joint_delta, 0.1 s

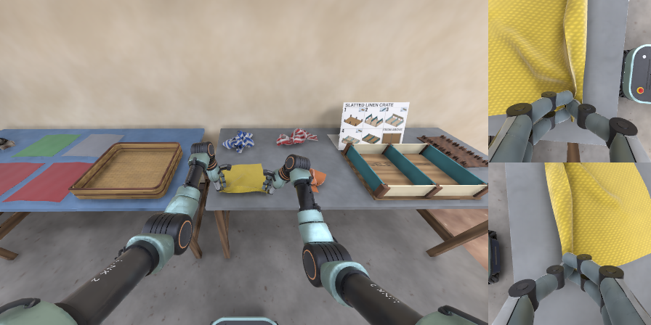R joints 33 -5 73 18 -90 8, 640 -108 50, 24 39 -89, 97 -10 22, 0, tips 0 -3 145, 12 -1 146, -12 3 147. L joints 47 -8 52 8 -96 9, 646 107 51, 3 -23 -97, -100 -4 -2, 0, tips 0 5 142, 12 -4 144, -12 -6 144. Torso joints 682. Base. Head 0 42. Camera 136 0 671, 74 0 -67, 0 -100 0

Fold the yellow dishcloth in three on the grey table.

Rt500514493i500490494m500486494 L498528495585512496500t500479487i500516492m500518491
